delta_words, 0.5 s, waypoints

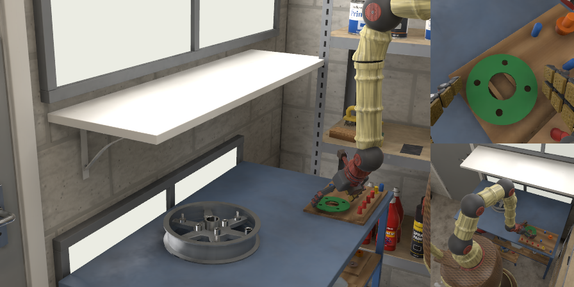R 392 786 1753, -21 76 61, 91 -7 40, 126. Base. Camera 819, 1 32 95, 100 -2 0

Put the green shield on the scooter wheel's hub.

R left 1 close 22 B500500500
